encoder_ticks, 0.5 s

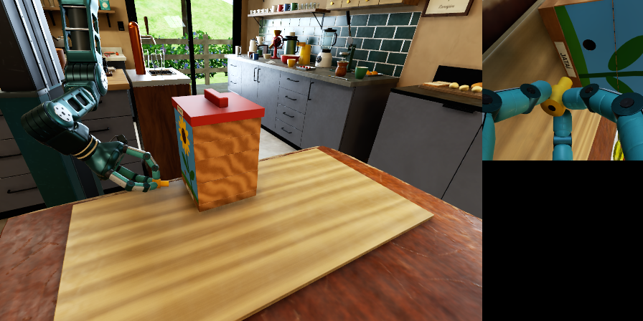R joints 90 17 73 29 -108 -51, 256 -380 66, 85 -14 -51, 30 -66 69, 16, tips 0 -21 152, 8 4 147, -16 9 152. Torso joints 769. Base. Camera 353 -915 400, 21 85 -48, 98 -22 3
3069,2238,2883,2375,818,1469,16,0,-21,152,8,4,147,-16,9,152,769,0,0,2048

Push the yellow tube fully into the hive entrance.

3053,2268,2793,2411,878,1248,1,0,-10,147,4,2,145,-2,0,144,769,0,0,2048
